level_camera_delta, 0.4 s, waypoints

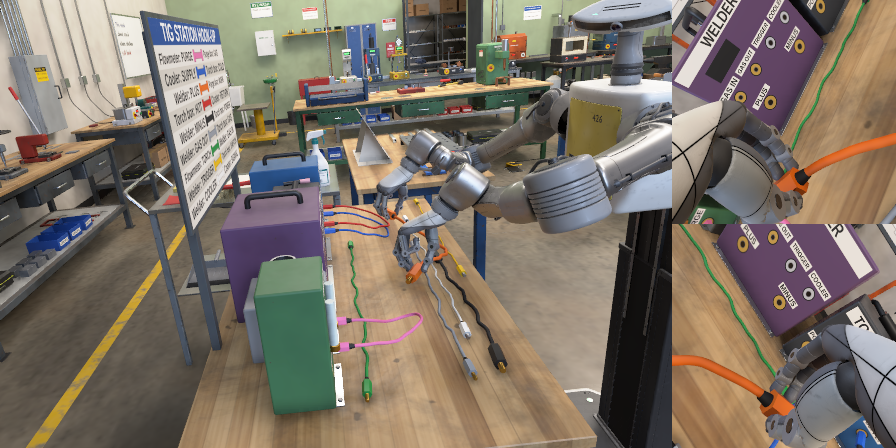R 127 522 1418, -9 98 20, -93 -1 -37, 20, tips 16 32 134, 26 68 135, 8 69 135, -11 47 60. L 146 521 1032, -10 97 -20, 90 1 -43, 19, tips 16 -32 134, 26 -66 135, 7 -67 134, -11 -47 60. Base. Camera 650, -3 36 93, 100 9 0

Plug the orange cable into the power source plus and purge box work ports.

R485480429500466501485t498526490i498488496m498489496r500500500 L481480490499529502485t501473490i497514495m499511496r500501500 B500500500
